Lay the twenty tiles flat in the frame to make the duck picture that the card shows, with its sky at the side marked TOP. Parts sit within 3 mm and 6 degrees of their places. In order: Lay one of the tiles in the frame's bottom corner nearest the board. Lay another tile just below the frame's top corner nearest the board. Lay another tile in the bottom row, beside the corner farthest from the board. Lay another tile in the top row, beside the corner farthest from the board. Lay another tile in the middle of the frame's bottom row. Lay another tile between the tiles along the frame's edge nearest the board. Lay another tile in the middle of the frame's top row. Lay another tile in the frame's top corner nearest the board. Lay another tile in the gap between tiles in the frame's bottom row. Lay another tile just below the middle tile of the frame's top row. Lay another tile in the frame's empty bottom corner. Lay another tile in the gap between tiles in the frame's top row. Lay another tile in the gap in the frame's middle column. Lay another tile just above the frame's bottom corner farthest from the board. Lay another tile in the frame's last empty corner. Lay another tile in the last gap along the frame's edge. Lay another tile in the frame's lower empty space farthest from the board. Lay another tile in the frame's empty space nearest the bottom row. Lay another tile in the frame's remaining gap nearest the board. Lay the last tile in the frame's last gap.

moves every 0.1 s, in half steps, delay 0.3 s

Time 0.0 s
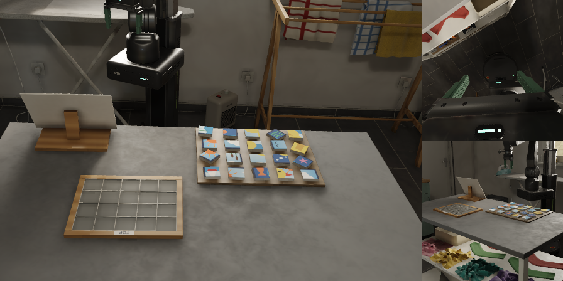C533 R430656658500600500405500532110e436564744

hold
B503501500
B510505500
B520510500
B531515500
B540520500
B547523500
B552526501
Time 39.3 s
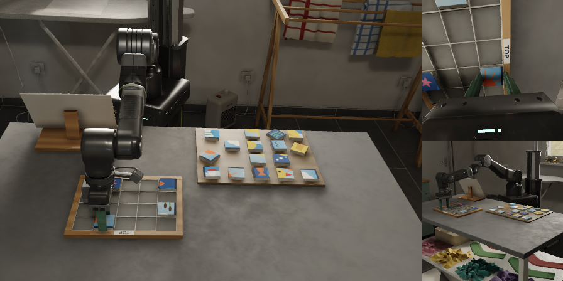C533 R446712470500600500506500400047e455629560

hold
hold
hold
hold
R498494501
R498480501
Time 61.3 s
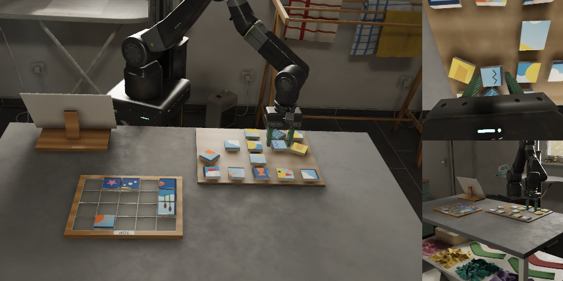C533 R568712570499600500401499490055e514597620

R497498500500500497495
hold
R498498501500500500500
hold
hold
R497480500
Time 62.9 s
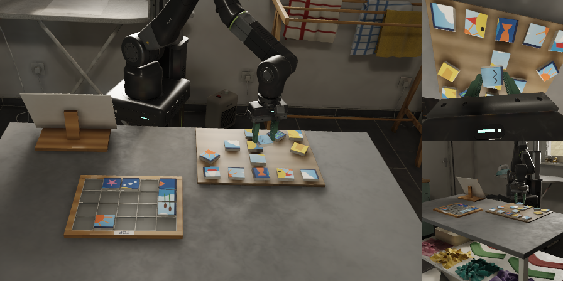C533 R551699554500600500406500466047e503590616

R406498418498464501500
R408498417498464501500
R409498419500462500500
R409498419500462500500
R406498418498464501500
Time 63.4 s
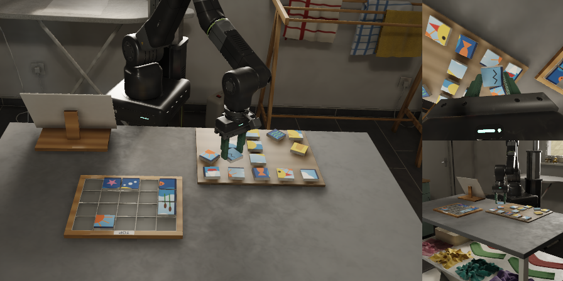C533 R525699531500600500423500436047e492591604

R406498418498464501500
R407498420500462500500
R407498420500462500500
R407498420497464500500
R407500420497464500500
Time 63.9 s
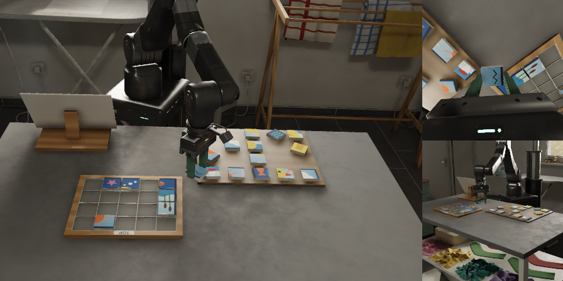C533 R500699508500600501450500413047e481597590

R407502420498462501500
R409508419498462501500
R411512422500464500500
R423516433500470500500
R439518448497476500500
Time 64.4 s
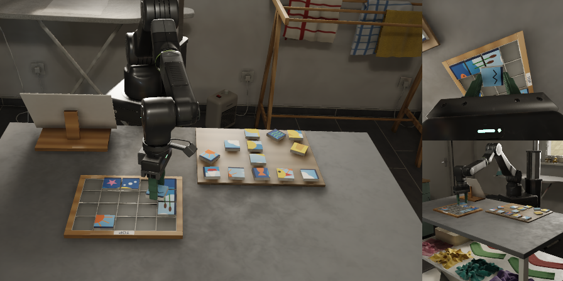C533 R475699486500600500483500401047e470608575

R462514471497486500500
R483508488498494501500
hold
hold
hold
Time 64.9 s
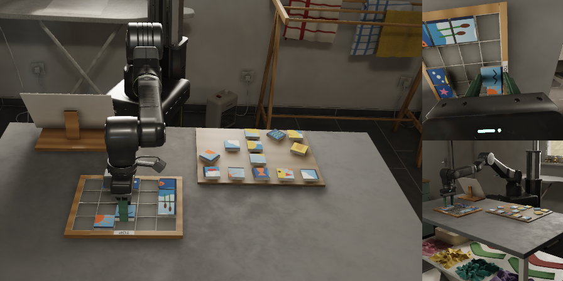C533 R459704471500600500505500400047e462626563

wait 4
R499496506
hold
hold
hold
R500514500
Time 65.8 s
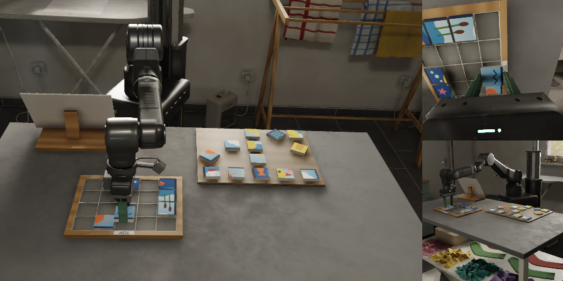C533 R459704471500600500506500400047e462626562

R500528500
R498530501
R500522503
R498516504
R500512503
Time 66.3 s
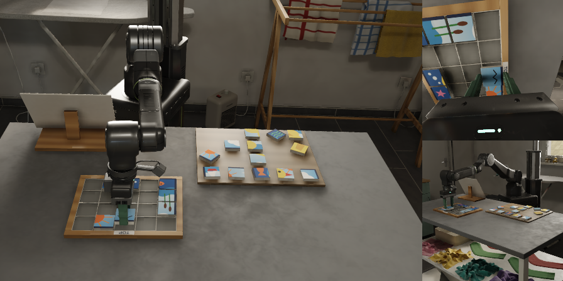C533 R459708471500600500506500400047e462628562

hold
R500500503
hold
hold
R498498504500498500510
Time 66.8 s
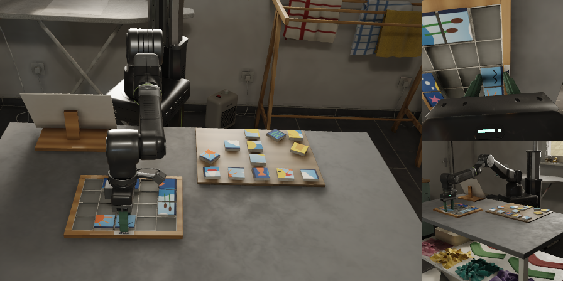C533 R459712471500600500506500400047e462629561

R498498504500498500508
hold
R498498501
hold
hold
R500488503
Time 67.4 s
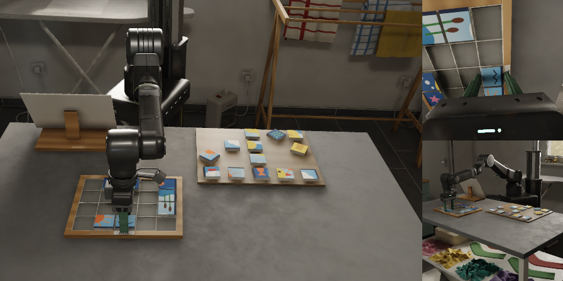C533 R459712471500600500507500400057e462629561

R500472503
R508458507
R521454514
R548456526
R579460540
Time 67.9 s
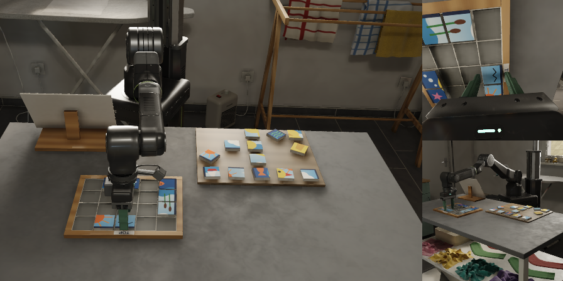C533 R459710471500600500506500400055e462628561

R603470551
R613482557
R617492559
R617498559
R617498559
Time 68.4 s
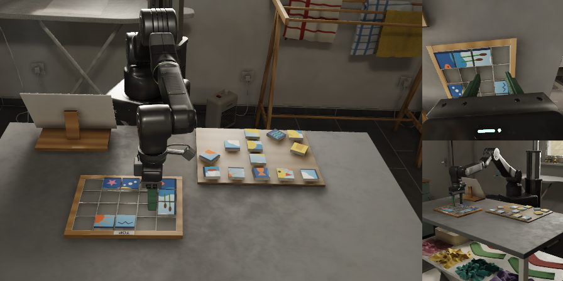C533 R476699479499600500507500400055e470617569

R617498559500502497500
R618498560
R617498559
R617496559500500500500
R617496559
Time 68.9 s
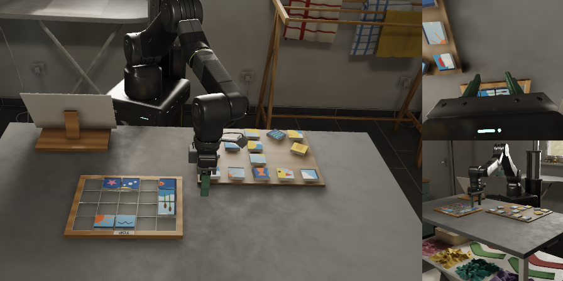C533 R511699496500600500506500400055e485610579

R618498560
R617498559
R617500559
R617502559
R617504559
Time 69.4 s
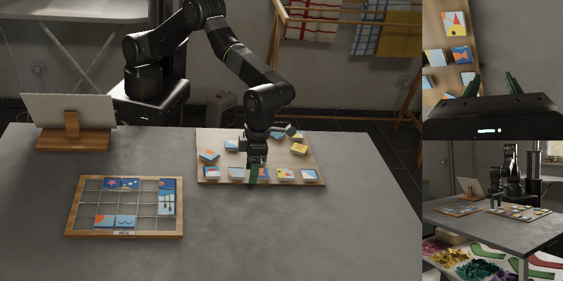C533 R544699511500600500506500400055e501610589

R617512559
R606518555
R588520545
R560518532
R531514517
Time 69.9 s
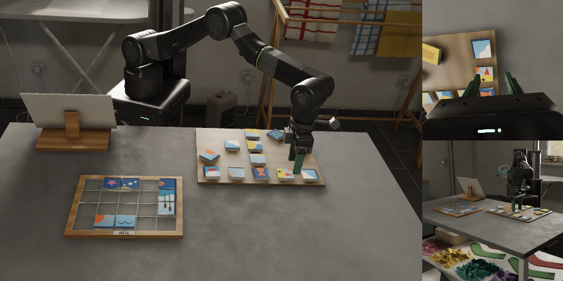C533 R573700525500600500505500400055e518619597

R509506505
R501500502
hold
hold
hold
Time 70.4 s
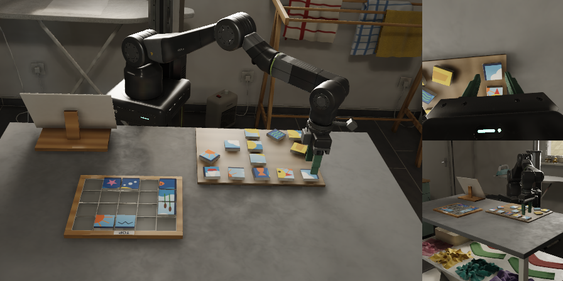C533 R588705532500600500506500400055e526628600

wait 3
R497516500
R497532500500498500500
R497534500
R498522501500500500488
R497510502
hold
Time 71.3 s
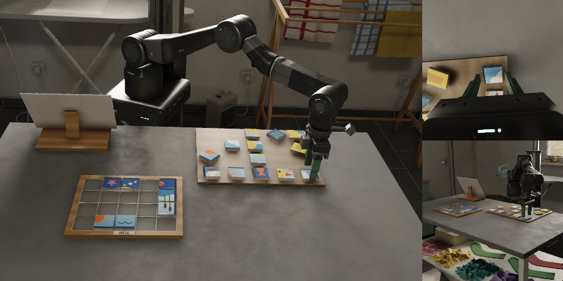C533 R588710532500600500506500400055e526630599

R498498501
hold
hold
hold
R500498503500500500495
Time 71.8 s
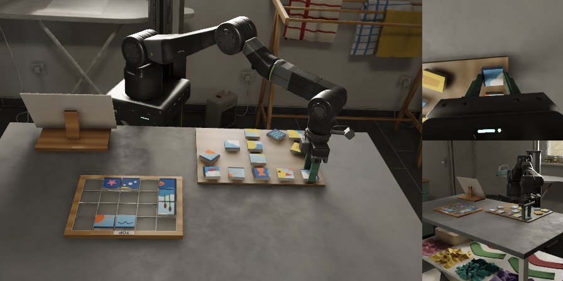C533 R587712532500600500506500400047e527631599

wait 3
R498480501
R496460501
R485452494499506498500
R468454485499512498500
R440462468500524500500
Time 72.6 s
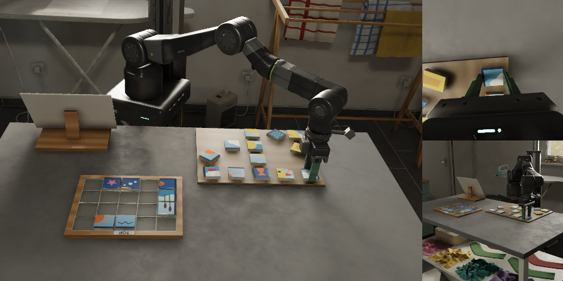C533 R588711532500600500506500400047e527631599

R415468452500536500500
R400480443500544500500
R395488443500546500500
R393496441501546502500
R393498441500546500500
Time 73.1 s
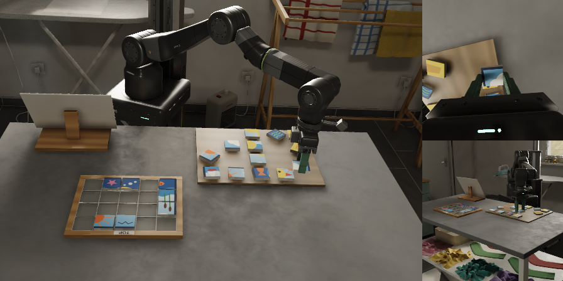C533 R576700525500600500488500401047e519621596

R393498441500546500500
R393496441498546501500
R393498441498546501500
R393498441500546500500
R393496441500546500500
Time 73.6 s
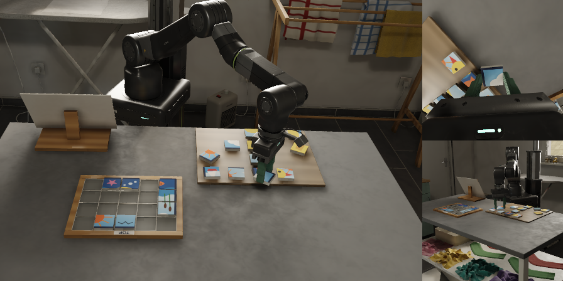C533 R547699509501600500447501415047e504615587

R395498443500546500500
R395500443500546500500
R393502441498546501500
R393506441498546501500
R397512443500546500500
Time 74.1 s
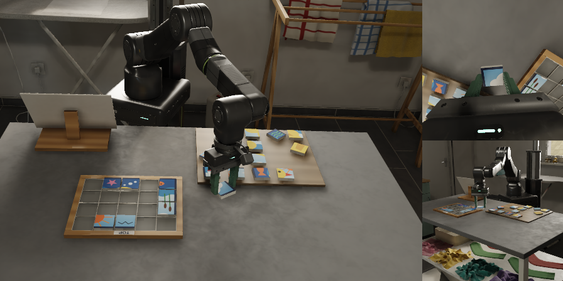C533 R518699492500600500416501446047e490616577

R412518452500540500500
R431518463500530500500
R458512479498518501500
R481508492498508501500
R494502499
